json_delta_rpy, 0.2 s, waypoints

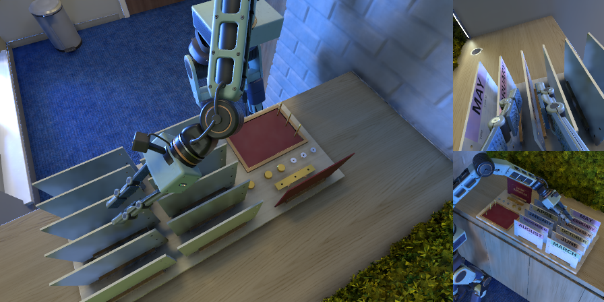R 508 -554 205, 0 -84 -55, -100 0 1, 26. Base. Camera 723 -443 687, -41 26 -87, 49 87 3

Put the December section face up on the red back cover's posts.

{"arm": {"position": {"x": 1.7, "y": -12.0, "z": -9.0}, "rotation": {"roll": 0.2, "pitch": -0.2, "yaw": -0.2}}, "base": {"forward": 0.0, "left": 0.1, "turn_left": 0.0}}
